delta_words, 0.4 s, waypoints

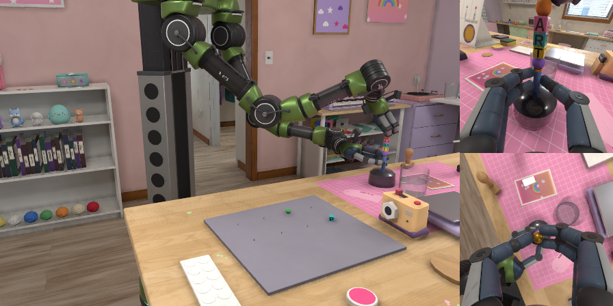R 530 290 1192, 45 89 3, 8 0 -100, 8, tips 0 -13 130, 12 13 131, -12 12 132. L 520 387 1194, 71 14 -69, -70 0 -72, 7, tips 0 13 145, 12 -11 146, -12 -10 146. Base. Camera 467, 0 28 96, 100 2 0

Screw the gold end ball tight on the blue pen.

R down 1 near 3 cw 48 close 8t500504497i500497498m500497498 L right 0 close 7t500491497i500507498m500510496 B500500500
